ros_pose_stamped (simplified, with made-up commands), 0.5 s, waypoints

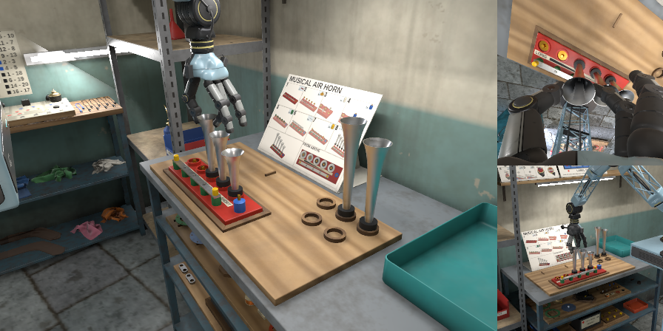R 629 284 227, -1 0 -100, 39 -92 0, 42, tips 0 -37 176, 30 95 176, 0 28 178, -30 95 176. Base. Camera 211 -593 523, 48 77 -42, 84 -54 -4
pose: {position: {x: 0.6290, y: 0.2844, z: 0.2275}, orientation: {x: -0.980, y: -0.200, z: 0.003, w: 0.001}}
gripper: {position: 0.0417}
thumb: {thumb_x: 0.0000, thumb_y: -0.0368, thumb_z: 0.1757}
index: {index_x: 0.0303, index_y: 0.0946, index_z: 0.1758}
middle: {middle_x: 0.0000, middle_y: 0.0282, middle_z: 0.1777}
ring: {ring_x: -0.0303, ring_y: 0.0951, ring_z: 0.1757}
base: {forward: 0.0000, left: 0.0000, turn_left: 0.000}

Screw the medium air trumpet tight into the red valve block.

pose: {position: {x: 0.6253, y: 0.2843, z: 0.2282}, orientation: {x: -0.954, y: 0.299, z: 0.000, w: -0.001}}
gripper: {position: 0.0269}
thumb: {thumb_x: 0.0000, thumb_y: -0.0265, thumb_z: 0.1732}
index: {index_x: 0.0303, index_y: 0.0946, index_z: 0.1757}
middle: {middle_x: 0.0000, middle_y: 0.0104, middle_z: 0.1724}
ring: {ring_x: -0.0303, ring_y: 0.0948, ring_z: 0.1759}
